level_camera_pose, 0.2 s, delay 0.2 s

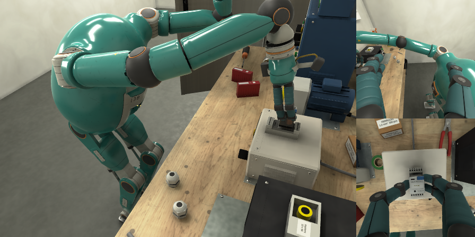R 249 400 524, 25 95 -16, -42 -4 -91, 21, tips 0 -17 143, 12 21 145, -12 21 145. L -16 157 917, -47 29 -83, -87 3 50, 126, tips 0 75 145, 12 -74 147, -12 -74 147. Camera 569, -4 61 79, 100 6 0
R562600381525595484458496409021t500500500i500500500m500500500 L496539479453529417413503550126t500500500i500500500m500500500

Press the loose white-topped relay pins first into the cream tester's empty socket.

R562601381525596484458496409007t500539473i500464482m500464482
